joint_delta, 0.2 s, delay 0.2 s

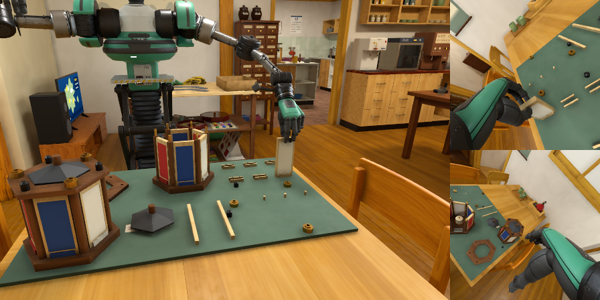R joints 79 72 -40 109 89 -91 14, 443 -303 558, 0 1 -100, 94 35 1, 96, tips 15 -12 123, 21 106 124, 4 106 125, -13 107 122, -28 104 102. L joints 46 62 -58 66 76 -36 -1, 556 485 156, 0 0 -100, -100 0 0, 12, tips 16 -35 124, 22 -62 123, 4 -62 123, -10 -40 66, -21 -39 60. Torso joints 370. Base. Camera 1469 52 468, -92 21 -34, 23 97 0

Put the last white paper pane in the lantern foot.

L500500500500500500500488t500483495i499507499m501507497r500500500l500500500 B500500500
